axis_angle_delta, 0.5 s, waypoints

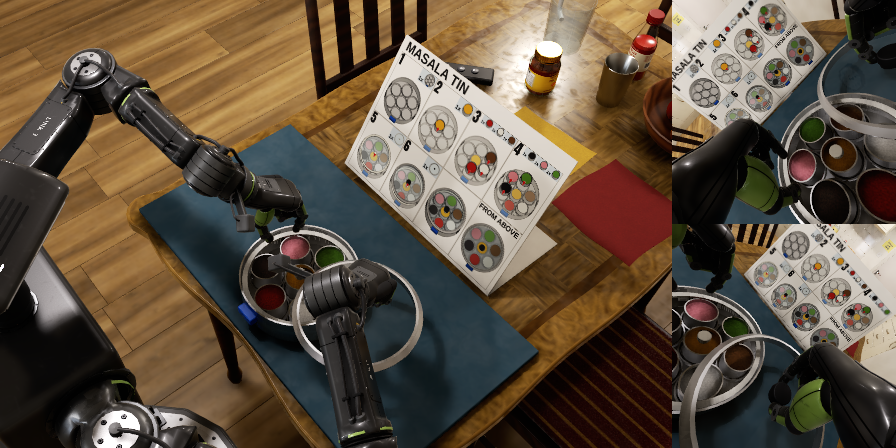R 461 -183 121, 0 0 -100, 94 34 0, 13, tips 15 27 124, 16 66 125, 6 44 63, -10 41 57, -22 42 51. L 460 23 114, 0 0 -100, -97 24 0, 21, tips 15 -21 124, 15 -72 126, 7 -43 72, -10 -40 62, -22 -39 56. Base. Camera 38 -652 1158, 38 48 -79, 77 -63 0

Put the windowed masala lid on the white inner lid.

right position: -1.2 11.7 -0.6; rotation: -0.98 -0.09 -0.16 0.1; gripper: 0.0; thumb: 0.2 2.1 -0.6; index: 0.2 -2.1 -0.7; middle: 0.0 0.0 0.0; ring: -0.1 0.1 -0.1; little: 0.0 0.0 0.0
left position: 2.2 11.6 0.5; rotation: 0.01 0.04 1.00 11.7; gripper: 2.1; thumb: 0.0 0.0 0.0; index: 0.0 0.0 0.0; middle: -0.1 0.0 0.2; ring: 0.0 0.0 0.3; little: 0.1 0.1 0.3
base: 0.0 0.0 0.0
